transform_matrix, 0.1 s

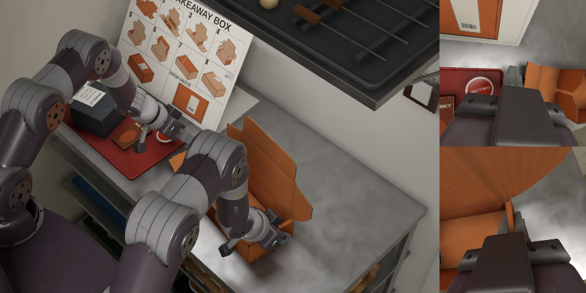R 535 -116 33, 61 -10 -79, -16 -99 1, 14. L 589 258 32, 53 -30 -79, -15 -95 26, 0. Base. Camera -163 -623 1311, 46 47 -75, 71 -70 0
right matrix: 0.780 -0.160 0.605 0.535 -0.123 -0.987 -0.104 -0.116 0.614 0.007 -0.789 0.033; gripper: 0.014
left matrix: 0.834 -0.147 0.532 0.589 0.021 -0.955 -0.297 0.258 0.552 0.258 -0.793 0.032; gripper: 0.000
base: 0.000 0.000 0.000

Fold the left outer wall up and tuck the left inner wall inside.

right matrix: 0.781 -0.160 0.604 0.535 -0.121 -0.987 -0.105 -0.116 0.613 0.009 -0.790 0.033; gripper: 0.011
left matrix: 0.831 -0.157 0.534 0.590 0.017 -0.952 -0.306 0.249 0.556 0.264 -0.788 0.024
